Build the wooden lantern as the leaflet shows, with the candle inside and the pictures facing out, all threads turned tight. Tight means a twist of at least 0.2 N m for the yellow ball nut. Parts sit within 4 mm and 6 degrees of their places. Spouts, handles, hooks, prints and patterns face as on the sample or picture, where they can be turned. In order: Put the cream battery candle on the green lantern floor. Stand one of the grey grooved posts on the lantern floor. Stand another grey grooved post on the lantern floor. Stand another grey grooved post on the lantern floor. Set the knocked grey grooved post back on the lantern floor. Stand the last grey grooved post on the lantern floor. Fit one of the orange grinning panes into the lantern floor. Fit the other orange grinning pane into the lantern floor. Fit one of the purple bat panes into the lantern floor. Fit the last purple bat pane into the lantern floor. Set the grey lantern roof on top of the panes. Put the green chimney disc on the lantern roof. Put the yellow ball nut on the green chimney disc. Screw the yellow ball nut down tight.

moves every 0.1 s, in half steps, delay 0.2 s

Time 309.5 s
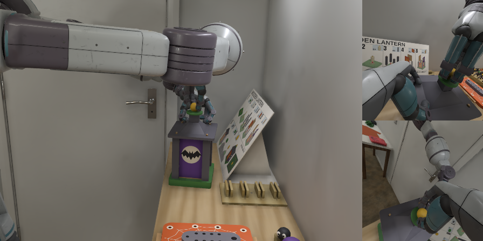C516 R516577578500600499455500589023t521536653i534579654m508579654e506518448 L518599594490572431401500513031t525478638i524407639m509446591e393521647

R502502501503564500500e506432465
R502502501503562500500
R502500501502556501500
R500502503502538501500
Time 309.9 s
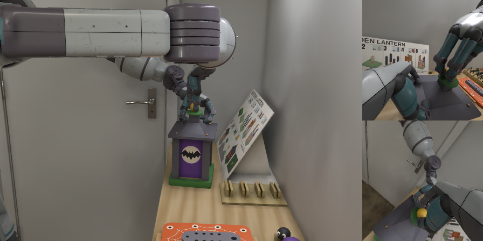C516 R516577578500600499492501600023t521536653i534579654m508579654e508508442 L518599594491572431401500513031t525478638i524407639m509446591e393521647

hold
hold
R502502501500500500500
hold
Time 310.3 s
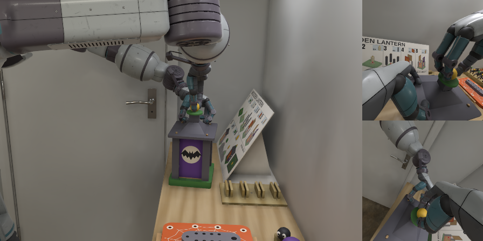C516 R516577578500600500514500599023t521536653i534579654m508579654e507498441 L518599594491572431401500513031t525478638i524407639m509446591e393521647

hold
R503502502500510500500
R503502502500524500500e495468506
R500502503500540500500e497478508
R500502503500552500500e502516504
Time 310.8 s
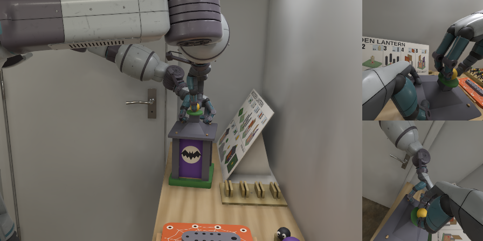C516 R516577578500600500517500599023t521536653i534579654m508579654e507497441 L518599594491572431401500513031t525478638i524407639m509446591e393521647

R500502503500560500500e505552504
R503502502500562497500e503560512
R503502502500558497500
R500502503500548497500
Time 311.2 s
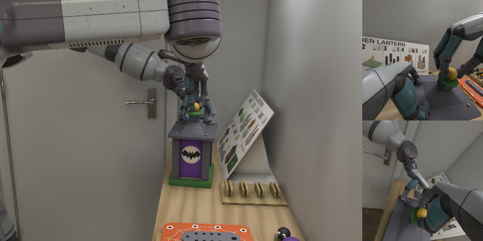C516 R516577578499600500555501584023t521536653i534579654m508579654e507502443 L518599594491572431401500513031t525478638i524407639m509446591e393521647

R500502503498528499500
hold
hold
R503502500500514500500
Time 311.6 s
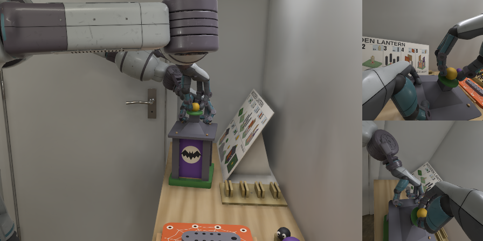C516 R516577579500600500575500566023t521536653i534579654m508579654e507504446 L518599595491572431401500513031t525478638i524407639m509446591e393521647

R502502501500532500500
R502502504500560500500e489496552
R501502506498582499500e481510576
R501502506500582497500e481546576
